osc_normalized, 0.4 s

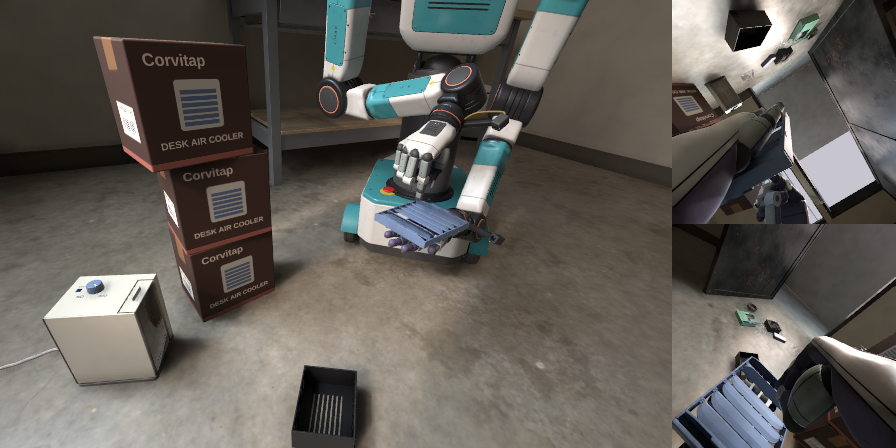R 349 -15 342, 15 -7 -99, 86 -48 16, 0, tips 22 45 80, 18 49 119, 6 36 87, -8 32 78, -19 32 71. L 366 19 332, 47 -21 86, -62 62 49, 26, tips 55 -104 74, 27 -141 92, 5 -150 97, -17 -141 93, -40 -121 80. Camera 919 -44 575, -85 -19 -49, -24 97 5

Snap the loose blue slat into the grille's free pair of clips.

[0.069, -0.016, -0.034, 0.016, 0.023, 0.000, 1.00, 0.000, 0.000, 0.000, 0.000, 0.000, 0.000, 0.000, 0.000, 0.000, 0.000, 0.000, 0.000, 0.000, 0.000, 0.000, 0.000, 0.000, 0.000, 0.000, 0.000, 0.000, 0.42, 0.000, 0.000, 0.000, 0.000, 0.000, 0.000, 0.000, 0.000, 0.000, 0.000, 0.000, 0.000, 0.000, 0.000, 0.000]
